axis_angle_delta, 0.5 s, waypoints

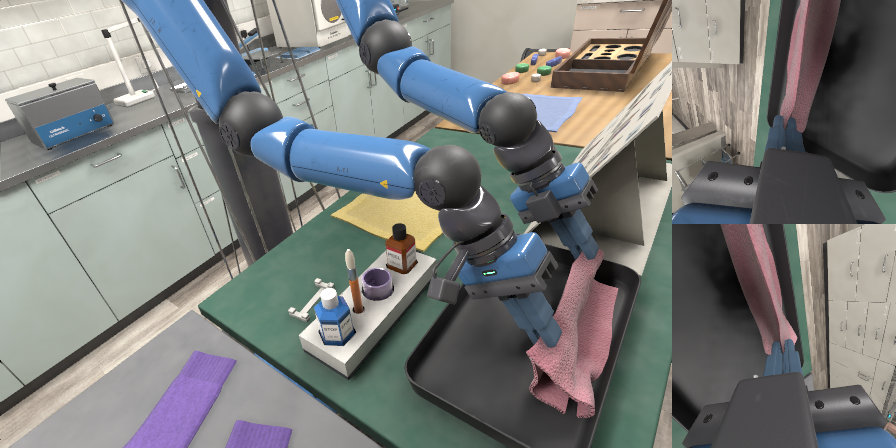R 713 -182 93, 57 1 -82, 82 0 57, 4. L 709 1 92, 57 1 -82, -82 -1 -57, 4. Base. Camera 781 -554 507, -60 57 -56, 75 64 -15

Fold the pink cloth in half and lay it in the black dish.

right position: -6.2 -0.1 -4.6; rotation: -0.68 -0.47 0.57 0.9; gripper: 0.2
left position: -6.2 -0.1 -4.6; rotation: -0.15 -0.87 0.47 0.2; gripper: 0.3
base: 0.0 0.0 0.0
